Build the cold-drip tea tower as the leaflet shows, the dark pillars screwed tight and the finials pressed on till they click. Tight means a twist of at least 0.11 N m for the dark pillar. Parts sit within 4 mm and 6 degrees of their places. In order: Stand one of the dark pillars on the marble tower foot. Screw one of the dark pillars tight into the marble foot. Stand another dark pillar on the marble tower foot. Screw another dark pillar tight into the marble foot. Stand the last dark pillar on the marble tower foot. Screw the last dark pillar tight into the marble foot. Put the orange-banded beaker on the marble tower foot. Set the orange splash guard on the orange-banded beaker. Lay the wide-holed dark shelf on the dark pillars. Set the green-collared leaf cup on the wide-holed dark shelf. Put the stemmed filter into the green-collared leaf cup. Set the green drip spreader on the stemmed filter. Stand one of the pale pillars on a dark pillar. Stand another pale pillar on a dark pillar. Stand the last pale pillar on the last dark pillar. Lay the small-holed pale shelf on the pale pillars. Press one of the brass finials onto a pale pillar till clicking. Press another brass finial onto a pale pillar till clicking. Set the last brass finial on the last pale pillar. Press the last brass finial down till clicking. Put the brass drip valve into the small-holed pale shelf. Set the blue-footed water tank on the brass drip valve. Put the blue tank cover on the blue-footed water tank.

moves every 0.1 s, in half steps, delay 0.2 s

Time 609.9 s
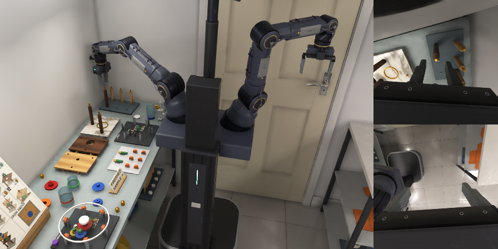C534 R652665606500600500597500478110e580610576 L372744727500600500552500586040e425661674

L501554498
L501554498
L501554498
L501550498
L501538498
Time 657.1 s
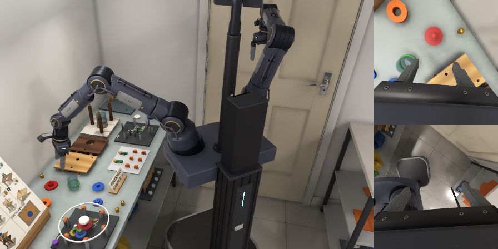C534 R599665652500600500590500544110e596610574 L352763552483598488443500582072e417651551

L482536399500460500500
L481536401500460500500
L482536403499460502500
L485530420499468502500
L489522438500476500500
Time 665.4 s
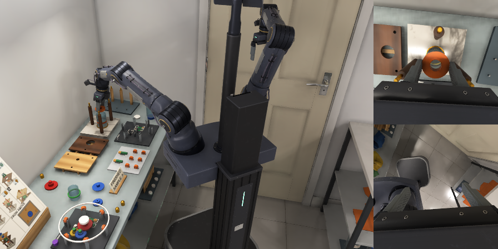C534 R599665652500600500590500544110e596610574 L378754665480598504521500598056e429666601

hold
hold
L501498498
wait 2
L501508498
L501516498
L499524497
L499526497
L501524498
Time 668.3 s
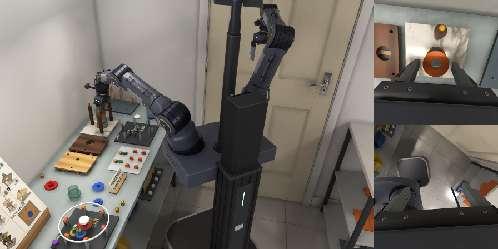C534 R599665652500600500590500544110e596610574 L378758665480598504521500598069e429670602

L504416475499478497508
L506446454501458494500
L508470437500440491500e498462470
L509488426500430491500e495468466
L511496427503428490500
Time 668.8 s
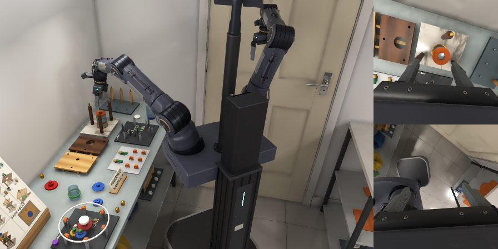C534 R599665652500600500590500544110e596610574 L379739658482598501498499600069e431656598

L510502424505428491500
L511504427505428491500
L511516427505428491500
L511532427506428492500
L508558437507436495500
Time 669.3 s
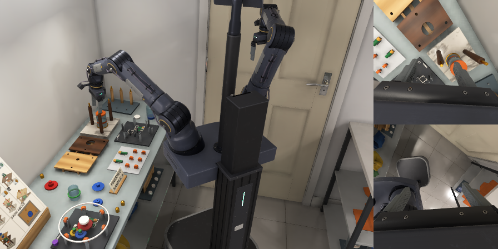C534 R599665652500600500590500544110e596610574 L381739640492600495438499579077e430647588

L508578446506444496500
L508594450505450496500
L506594458506456496500
L504594466505466498500
L503588477503478499500e475548505
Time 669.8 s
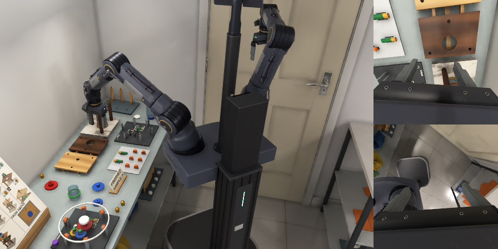C534 R599665652500600500590500544110e596610574 L383758624499600498407500536077e427648584

L503570486502488501500
L501548494502494501500
L501522498
hold
L503498499
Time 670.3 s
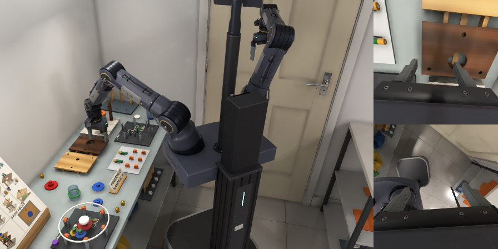C534 R599665652500600500590500544110e596610574 L383777620500600500402500521077e422659585

hold
L501500498
L503506499
L503516499
L503528499
L503538499
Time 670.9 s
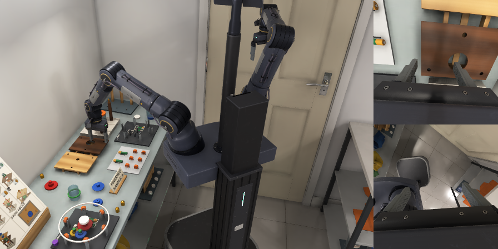C534 R599665652500600500590500544110e596610574 L383778620500600500402500521077e421660586

L503534499
L500524500
hold
L501502498
hold
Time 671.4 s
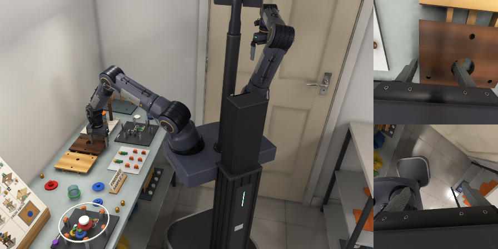C534 R599665652500600500590500544110e596610574 L384786620500600500402500521077e420666587

L501498498500500500460
L503498499500500500460
L503498499500500500460
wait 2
L500498500500500500460
L500498500500500500490
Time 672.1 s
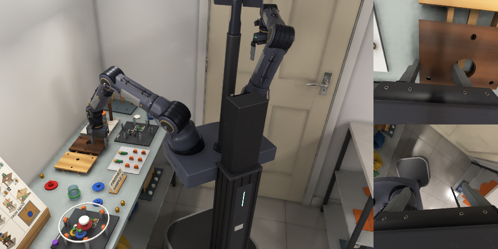C534 R599665652500600500590500544110e596610574 L384786620500600500402500521066e420666588

L501498498500500500490
L501498498500500500490
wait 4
L503482499
L503460499
L500430500500502500500
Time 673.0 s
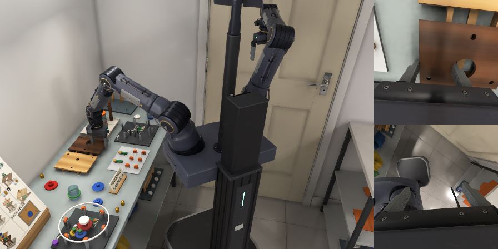C534 R599665652500600500590500544110e596610574 L383786620500600500402500521065e420666588

L500408500500504500500
L499394506499508502500e522434475
L500390509500514500500e523438473
L497390514500520500500e523444476
L497394519500528500500e521454481
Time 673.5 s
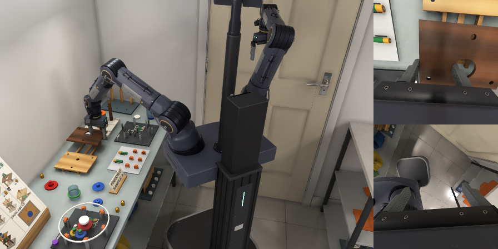C534 R599665652500600500590500544110e596610574 L383768621500600500403500524065e424653584

L493402528500542500500
L491422536500554500500
L489448544499564502500
L489472548500572500500
L486488549500574500500
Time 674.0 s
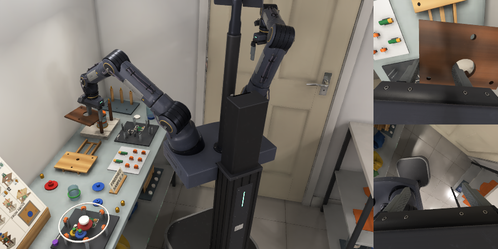C534 R599665652500600500590500544110e596610574 L382745626500600500413500549065e428643579

L486494549500572500500
L486498549500572500500
L489500548502572501500
L487502547502574501500
L489504544502568501500
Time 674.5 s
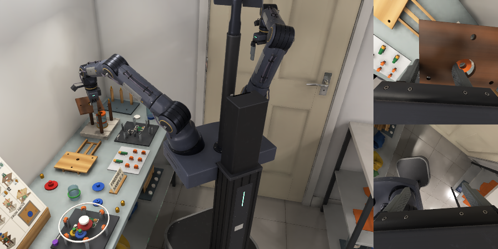C534 R599665652500600500590500544110e596610574 L378739640501600499465501594065e425652585

L491504536499554502500
L493502526501538503500
L498500513502520501500
hold
hold
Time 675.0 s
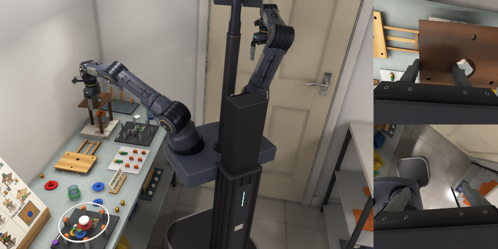C534 R599665652500600500590500544110e596610574 L375740651500600499519501598065e424663593

L501496498
L501498498
L501506498
L501516498502500501500
L501524498
L501526498
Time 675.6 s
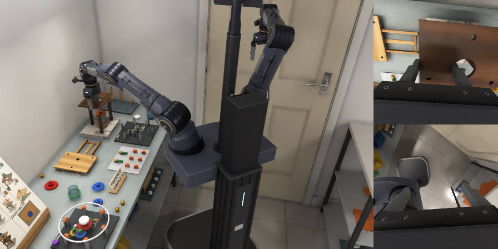C534 R599665652500600500590500544110e596610574 L375741651500600500521500598065e424664593

L502522501
L502516501
L501516498
L501522498
L501524498
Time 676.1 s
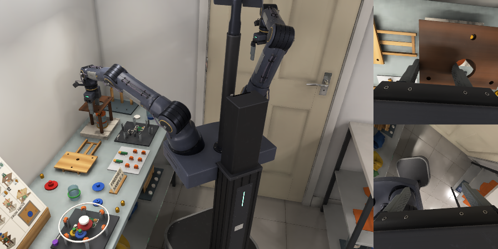C534 R599665652500600500590500544110e596610574 L375747651500600500522500598065e423666594

L501518498
L501508498
hold
hold
L503500499499500502510
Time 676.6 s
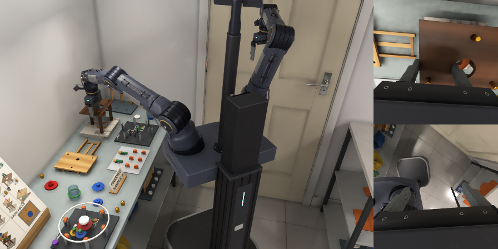C534 R599665652500600500590500544110e596610574 L375753651500600500521500598065e423669594

hold
hold
hold
hold
hold
L501492498
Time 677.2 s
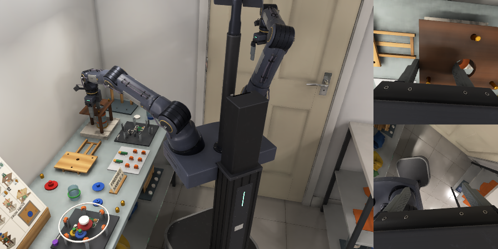C534 R599665652500600500590500544110e596610574 L375753651500600500521500598075e423669594

L501480498
L500458491502498501500e495478484
L501436480502494501500e498456472
L499434454501488503488
L498452425500478504500
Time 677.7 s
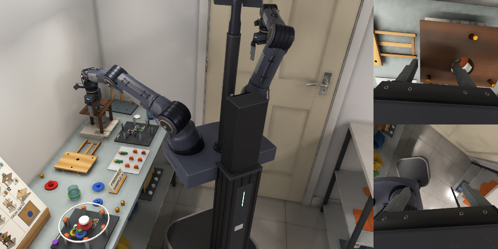C534 R599665652500600500590500544110e596610574 L375749651499600500521500598075e423666593

L496480399500472504500
L496500385500468504500
L496516385500466504500
L496524385499466506500
L497530388499468506500
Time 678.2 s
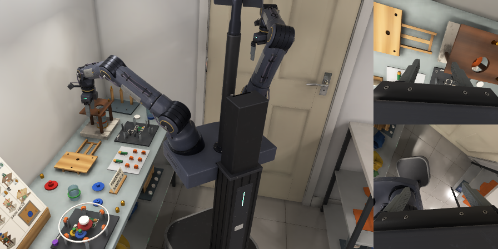C534 R599665652500600500590500544110e596610574 L374740631495600500502500600063e424648578

L497532388499468506500
L497532388498468504500
L498532391498468504500e499490459
L495534387497468505500
L497532388497468505500
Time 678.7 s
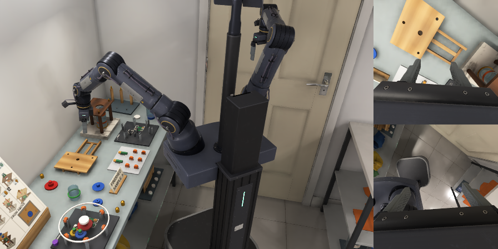C534 R599665652500600500590500544110e596610574 L372747605491600498475500597063e425640565

L497530388497468505500
L498532391497468505500
L497532388495468504500
L497532388495468504500
L497532388495468504500
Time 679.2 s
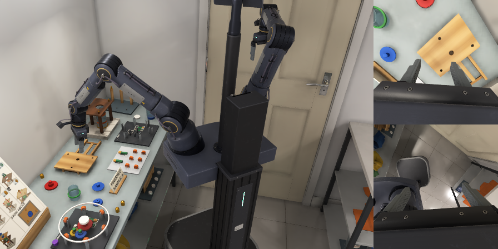C534 R599665652500600500590500544110e596610574 L371757573487599492445500584063e424639556

L499532392495470504500
L499526405495474504500
L500518430498480504500
L500510460499488502500
hold
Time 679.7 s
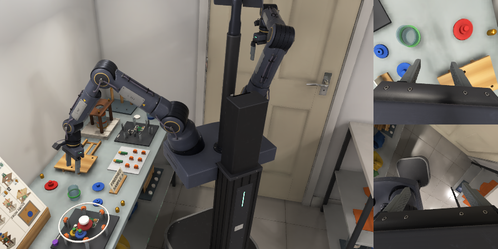C534 R599665652500600500590500544110e596610574 L370766545487598485424500566063e421643550

hold
hold
L501498498
hold
L505498491500496500500e500500491
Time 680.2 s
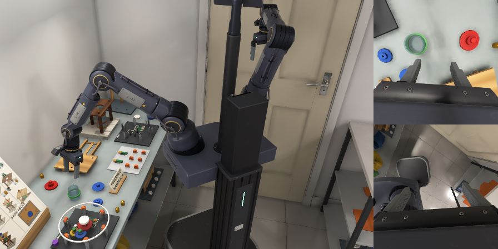C534 R599665652500600500590500544110e596610574 L370767540487598484421500561063e420644549

L507498481500490500500e502498487
L512496463500484500500
L517496455500478500500
L518498447500474500500
L518498448500474500500
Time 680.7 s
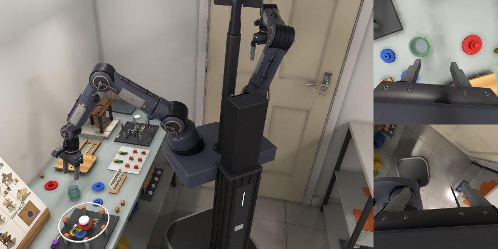C534 R599665652500600500590500544110e596610574 L371767536489598483417500556063e421644546

L515498458500480500500
L509498473499488502500
L505500487499494502500
L502500496500498500500
hold
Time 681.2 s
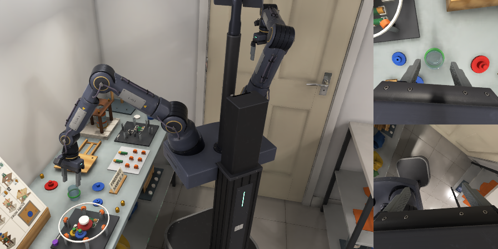C534 R599665652500600500590500544110e596610574 L374767525492598481408500540063e421644543

L502498501
hold
hold
hold
L502498501
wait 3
L503510499
L503524499
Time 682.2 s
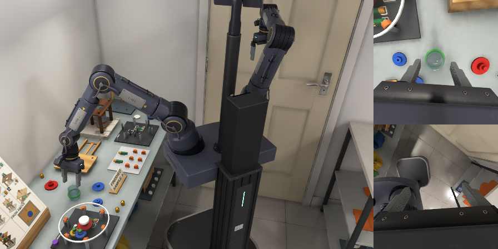C534 R599665652500600500590500544110e596610574 L374767525492598481408500539063e421644543

L503542499
L502550501
L502546501
L503534499
L501516498
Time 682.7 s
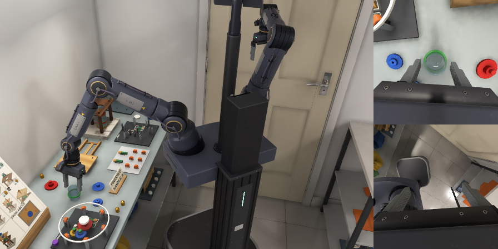C534 R599665652500600500590500544110e596610574 L375775525492598481408500539063e417650544

hold
hold
L502496501500500500479
hold
hold
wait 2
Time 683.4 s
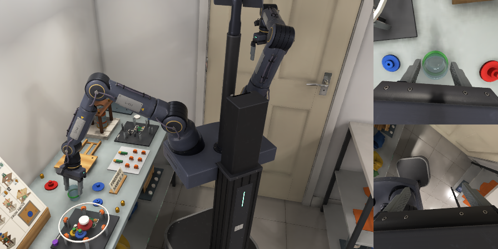C534 R599665652500600500590500544110e596610574 L375780525492598481408500539063e415653544

hold
hold
L503498499500500500494
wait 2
L502482501
L503462504
L501438516500504500500
L501426532500508500500e533444506
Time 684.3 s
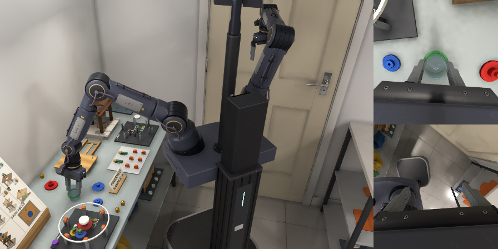C534 R599665652500600500590500544110e596610574 L375779524492598481408500539046e416652544

L503434560500514500500e533448519
L503446587500520500500e529458535
L504458601500524500500e524468541
L503460603500524500500e523472539
L503462605500524500500e521478538
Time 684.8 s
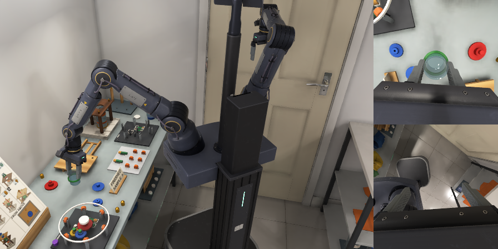C534 R599665652500600500590500544110e596610574 L375763537490598482412500548046e423640548

L505464604500524500500e520482535
L505462604500524500500
L503462603500524500500
L503462603502524501500
L503462605502524501500
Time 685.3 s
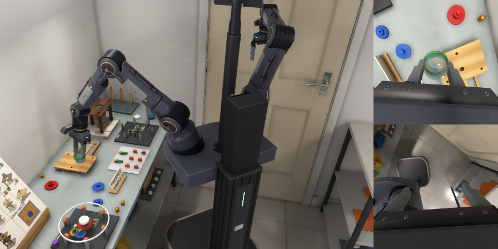C534 R599665652500600500590500544110e596610574 L376753564486598484425500566046e429634558

L504462601500524500500
L504462606500524500500
L504462606500524500500
L503464603500524500500
L503462603500524500500
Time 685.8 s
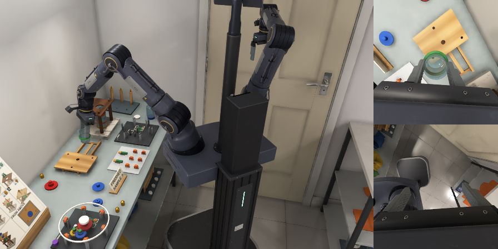C534 R599665652500600500590500544110e596610574 L376744592483598488441500581046e433632567

L503462605502524501500e500514531
L503462603502524501500e497518532
L503464603500524500500
L506468607500524500500
L506474607500524500500
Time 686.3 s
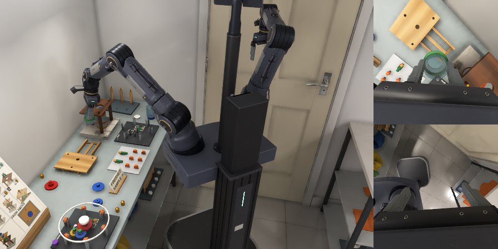C534 R599665652500600500590500544110e596610574 L376734619481598492460500592046e433635576

L505484608502526501500
L503496607502526501500
L504508606502524501500
L504514597500522500500
L503516573500518500500
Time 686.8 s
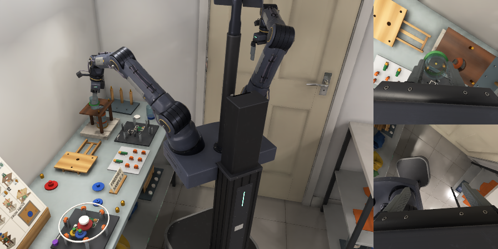C534 R599665652500600500590500544110e596610574 L377729645480598496479500598046e433646590

L503514551502512501500
L501506525
hold
hold
hold
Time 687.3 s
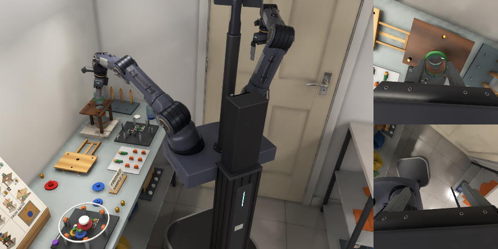C534 R599665652500600500590500544110e596610574 L378733665480598499495500600046e434659603

hold
hold
L500498496
L500498496500502500500
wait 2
L503506499
L503516499499500502500
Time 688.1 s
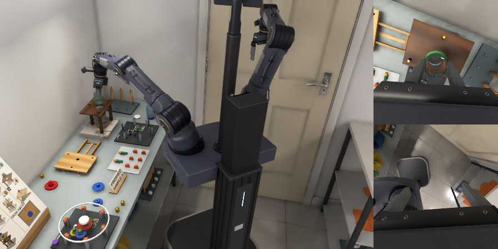C534 R599665652500600500590500544110e596610574 L378733665479598499496500600046e433659602

L501526498
L500528500
L501522498
L501516498
L501520498
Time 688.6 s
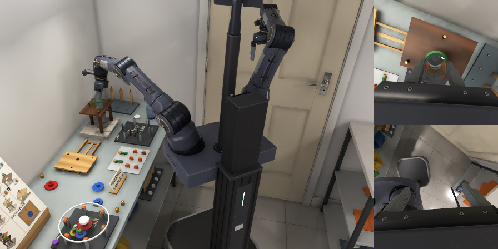C534 R599665652500600500590500544110e596610574 L378738665479598499496501600046e433661603

L501526498
L503528499
L503522499
L501510498
hold
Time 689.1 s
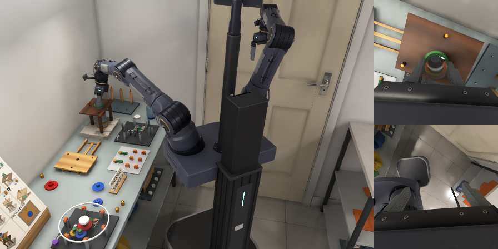C534 R599665652500600500590500544110e596610574 L378745665479598499496501600046e433664604

hold
L503500499500500500511
hold
hold
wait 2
L501498498
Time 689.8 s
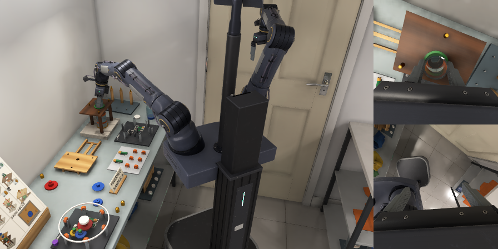C534 R599665652500600500590500544110e596610574 L378746665479598499496500600050e432665604

L501490498
L501480498
L503462499
L506440501502502501500
L518434509501506503475
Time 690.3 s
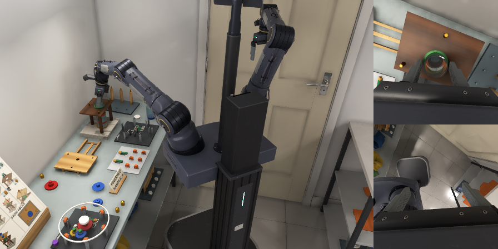C534 R599665652500600500590500544110e596610574 L378744665479598499496501600057e433664604

L536452521499514502500
L559478539500524504500e520478508
L575502552502532505500
L585520557501538507500
L589530559501538507500
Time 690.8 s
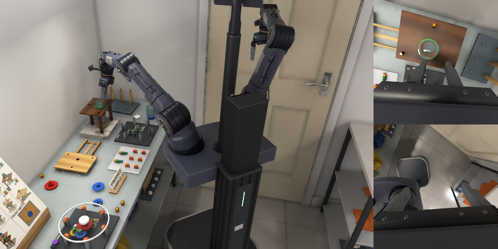C534 R599665652500600500590500544110e596610574 L387733672476597502509500600033e437656604

L587536558502538505500
L588540561502538505500
L584538559502536505500
L589538559504536505500
L587536558504536505500
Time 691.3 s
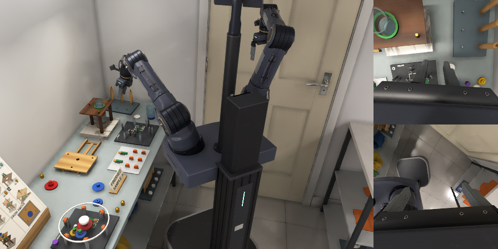C534 R599665652500600500590500544110e596611574 L409742688473596512542501591032e445656610

L587538558504538505500
L586538560504538505500
L589538559504538505500e531540536
L589538559504536505500e531544532
L589540559507538504500
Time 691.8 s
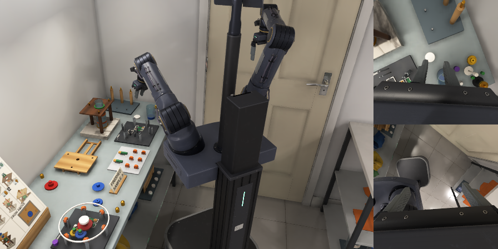C534 R599665652500600500590500544110e596611574 L430752702475594522567501574032e454662619

L587538558507536504500
L584538556505536503500
L575536547505530503500
L552528534504522502500
L533514519504514500500
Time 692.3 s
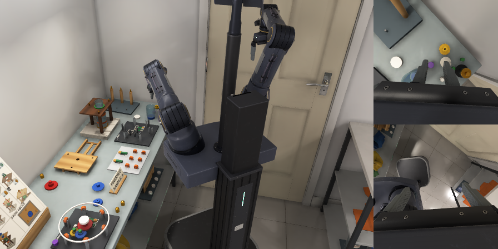C534 R599665652500600500590500544110e596610574 L455763719482592534589501545032e463674627

L511506505
L501500498
L499498497500500500500
hold
L499498497
L499502497
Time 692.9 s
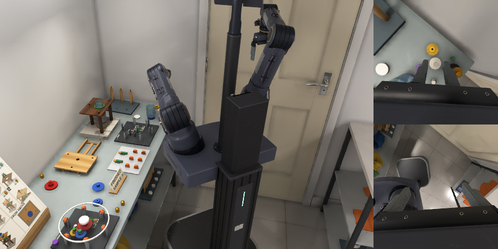C534 R599665652500600500590500544110e596610574 L461767723484591538593500538032e467680629

L499508497
L500518496
L500528496
L502530496
L502524496
